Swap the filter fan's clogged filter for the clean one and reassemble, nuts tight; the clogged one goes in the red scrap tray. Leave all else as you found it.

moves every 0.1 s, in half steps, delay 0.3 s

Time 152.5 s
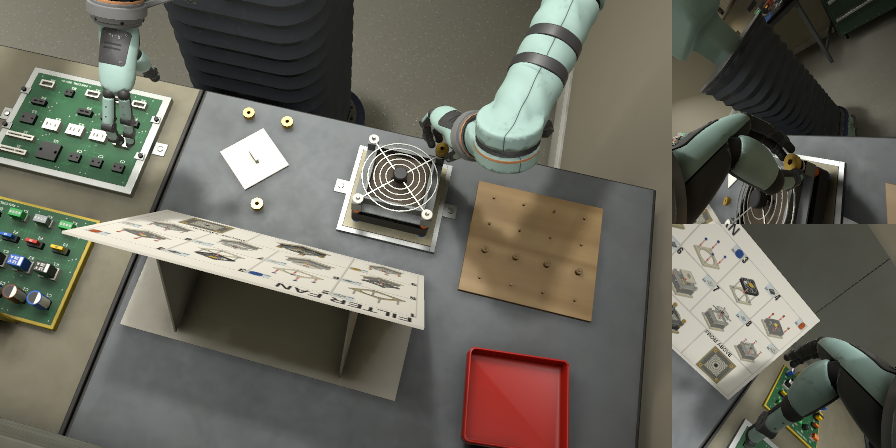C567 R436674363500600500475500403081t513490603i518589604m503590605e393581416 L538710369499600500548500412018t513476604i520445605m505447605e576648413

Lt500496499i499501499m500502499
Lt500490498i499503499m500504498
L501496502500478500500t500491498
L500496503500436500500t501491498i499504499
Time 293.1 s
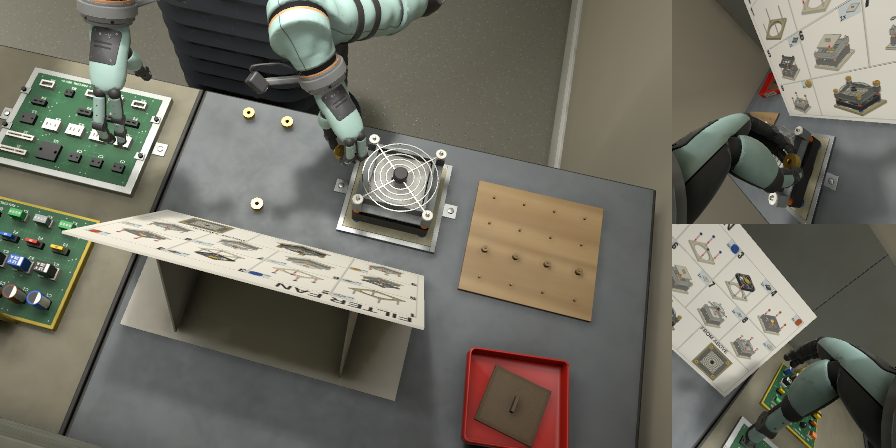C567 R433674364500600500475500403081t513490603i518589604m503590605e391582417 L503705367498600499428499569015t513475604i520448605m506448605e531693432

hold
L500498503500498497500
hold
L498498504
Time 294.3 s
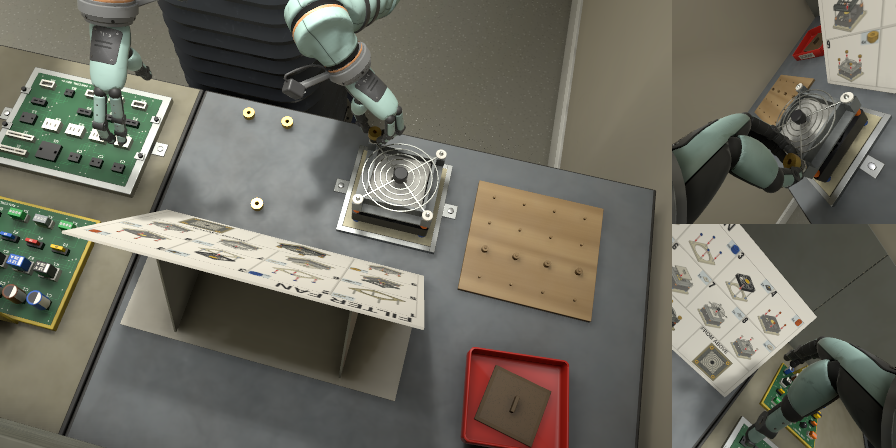C567 R434674364500600500475500403081t513490603i518589604m503590605e391582417 L513709376500600500412500547015t513475604i520448605m506448605e523698447

hold
L497498503
hold
L500498503
L500500503
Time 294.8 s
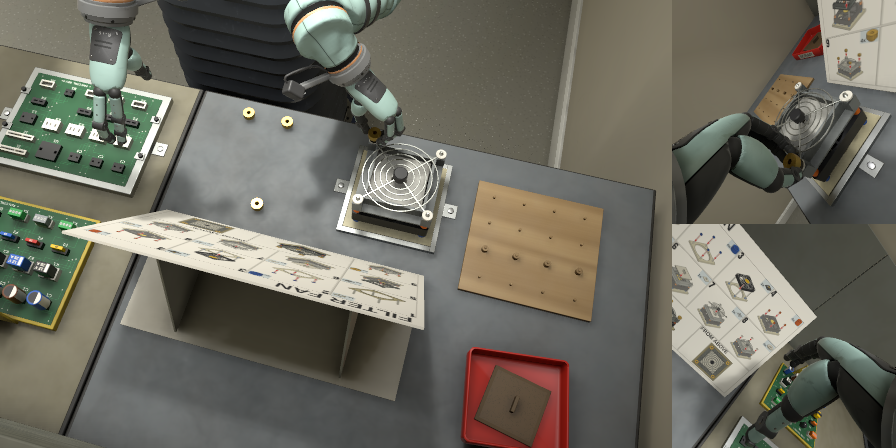C567 R434674364500600500475500403081t513490603i518589604m503590605e391582417 L513710376500600500412500547015t513475604i520448605m506448605e524698447

hold
hold
L500500503
hold
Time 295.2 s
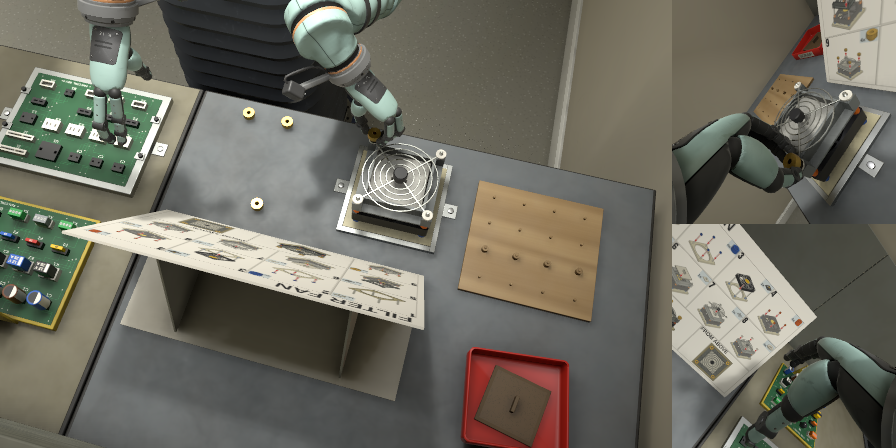C567 R434674364500600500475500403081t513490603i518589604m503590605e391582417 L513710376501600500412501547015t513475604i520448605m506448605e524698447

hold
L500498500500548500500t501494499i500503499m499504499e583486503
L500498500498598501500t501492499i500504499m499505499
L500498503500616500500t501491498
L501500504503620500500
L500500503504620502500
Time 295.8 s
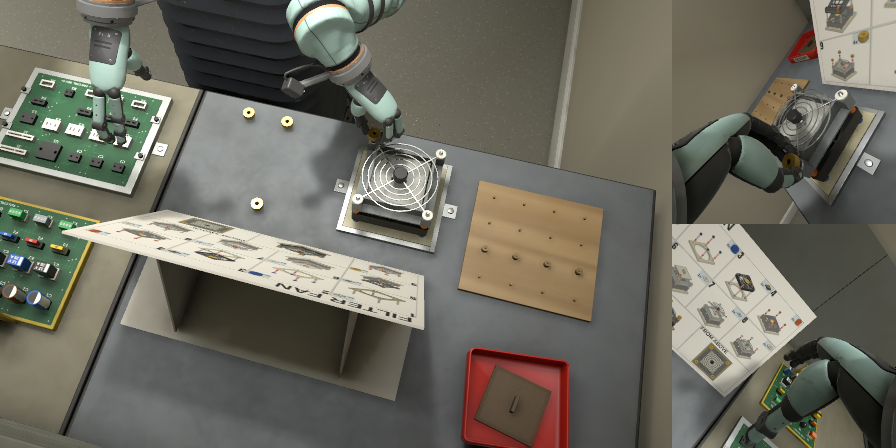C567 R433674364500600500475500403081t513490603i518589604m503590605e391582417 L513710375501600500419501559015t513475604i520448605m505448605e531697447

L498500504501620502500t498492498
L498500504501620502500
L497500505501618502500
L498498504500608503500
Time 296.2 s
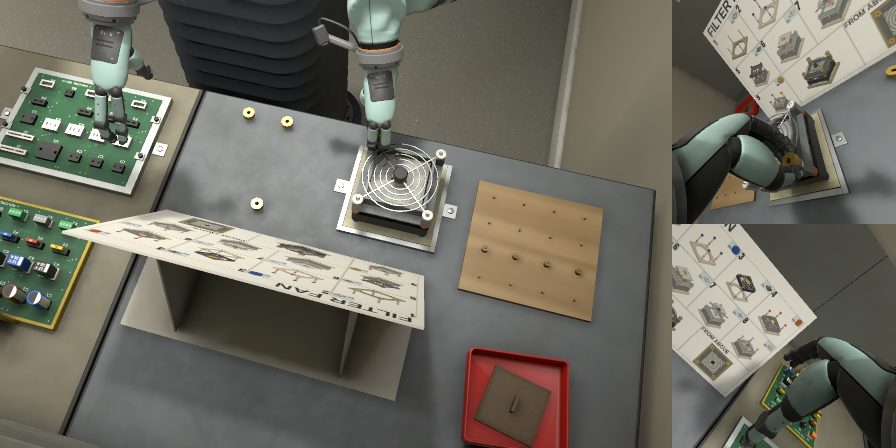C567 R434674364500600500475500403081t513490603i518589604m503590605e391582417 L513711376501600500494500600013t515474604i520448605m505449605e573671442

L503498503500596503500e504410442
L503498500501590502500
L502498499500596500500m501506497
L500498500501604502500
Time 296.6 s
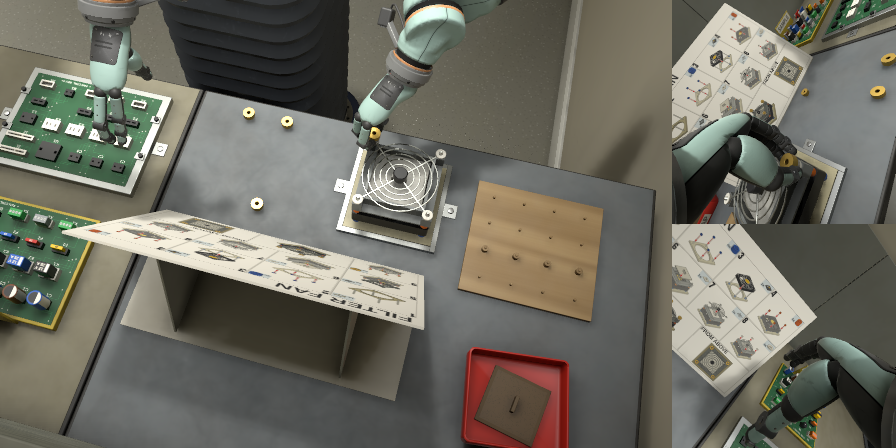C567 R434674364500600500475500403081t513490603i518589604m503590605e391582417 L513711376501600500573499568013t512474604i520449605m504448606e585641432

L498498501501610502500
L498498501501616502500
L498498504501618502500
L497498503500618500500
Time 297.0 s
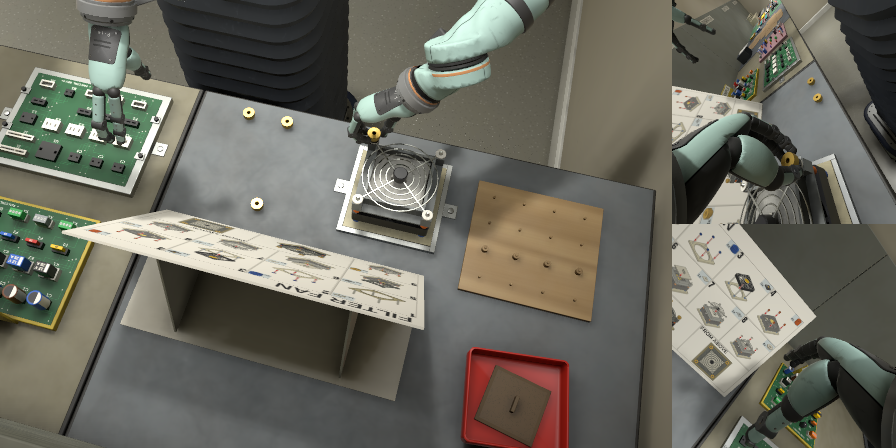C567 R433674364500600500475500403081t513490603i518589604m503590605e391582417 L513711376501600500600499503013t514473604i521448605m505448605e582639423

L497498503500618500500
L498498504500618500500t499495499i499502499m500504499
L497498503499620498500t500498500i500501500m500501500
L498498501500596497500t500500499i500499500m500499500
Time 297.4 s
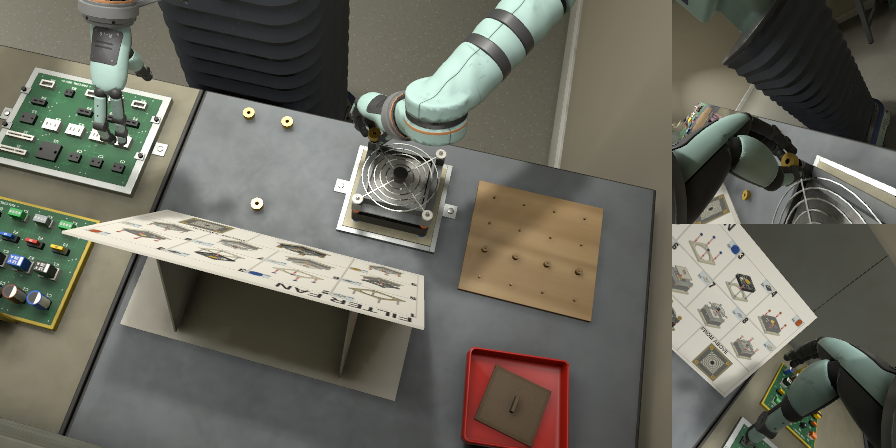C567 R434674364500600500475500403081t513490603i518589604m503590605e391582417 L513711376499600500566500425013t514474605i521449605m506448605e571646409

L498498501500510497500t500501500i500498500m500498500
L498498504500426500500t499502500i500498500m500497500
L501496504500390500500t500502500i500497500m500497500
L503496503500382500500t500502500
